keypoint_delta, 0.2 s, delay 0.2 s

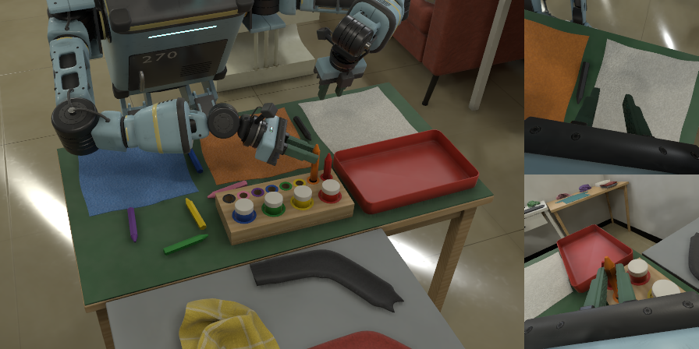R 122 854 1027, 93 35 -11, -12 0 -99, 15. L 183 861 1277, -13 94 32, 94 1 35, 37. Base. Camera 1731, 1 67 75, 100 -1 0

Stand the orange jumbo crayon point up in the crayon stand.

R500502500498501495500501506 B500500500
